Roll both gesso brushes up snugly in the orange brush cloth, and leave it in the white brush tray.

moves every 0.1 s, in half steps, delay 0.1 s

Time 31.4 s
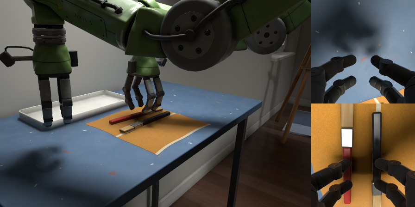C518 R493564438500600500573500432035t518474647i518526647m482525647r482474647e569510430 L451553383500600500459500591021t518519647i518482647m482482647r482518647e519508351

R488534516
R501528503502502501500
R504514497
hold
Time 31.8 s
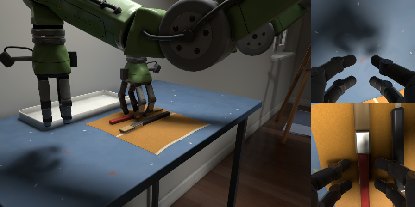C518 R489571443501600500568499426035t518474647i518525647m482525647r482474647e565512431 L451553383500600500459501591021t518519647i518482647m482482647r482518647e519508351

hold
hold
Rt500506500i500494500m500495500r500506500
hold
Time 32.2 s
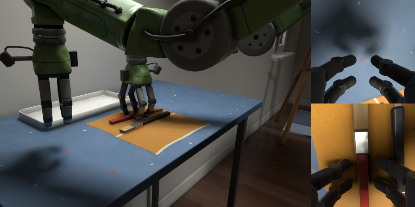C518 R489571442500600500568500426035t518474647i518525647m482525647r482474647e565512431 L451553383500600500459500591021t518519647i518482647m482482647r482518647e519508351

Rt500506500m500495500
Rt500506500i500494500m500495500r500506500
Rt500505500i500494500m500495500r500506500
Rt500506500i500494500m500495500r500506500
